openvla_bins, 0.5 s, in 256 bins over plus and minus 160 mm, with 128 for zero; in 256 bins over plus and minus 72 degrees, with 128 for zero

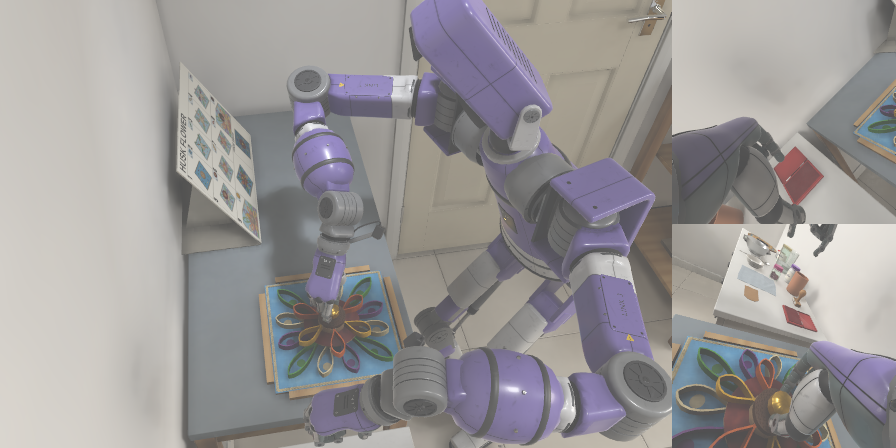R -9 178 1243, 3 68 74, -35 70 -63, 15, tips 15 25 124, 15 66 125, 6 45 63, -10 43 56. L 2 315 914, 0 68 73, 100 6 -5, 41, tips 15 -8 124, 15 -85 125, 6 -43 74, -10 -41 66. Base. Camera 1106, -1 -68 -74

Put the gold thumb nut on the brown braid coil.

128 130 130 129 135 135 1 128 128 128 128 128 128 128 128 128 128 128 128 128 128 128 128 128 128 108 128 128 128 128 128 128 128 128 128 128 128 128 128 128 128
